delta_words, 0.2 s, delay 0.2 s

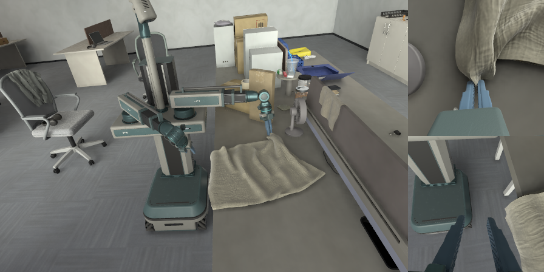R -162 789 1114, 15 82 55, 97 0 -25, 37. L 320 826 1287, 13 97 -20, -92 5 -38, 5. Camera 848, -6 53 85, 99 10 0

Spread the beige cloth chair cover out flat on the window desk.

R right 0 L left 1 down 1 away 1 tipaway 1 tipleft 1 open 33
